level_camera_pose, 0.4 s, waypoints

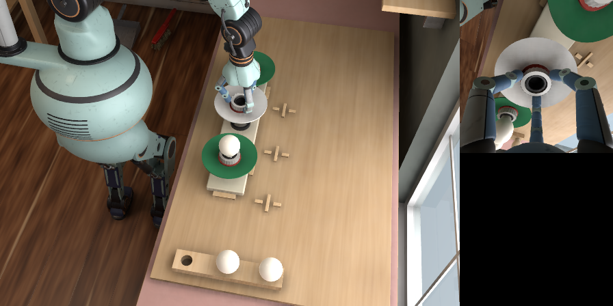R 22 1058 943, 1 100 0, 99 -1 -15, 52, tips 0 -34 147, 29 16 147, -29 18 147. Base. Camera 1187, -1 81 59, 100 1 0
R505765486501600500599499485052t500500500i500500500m500500500 B500500500

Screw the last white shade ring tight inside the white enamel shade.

R505765486500600500566500425032t500528488i465481481m534479481
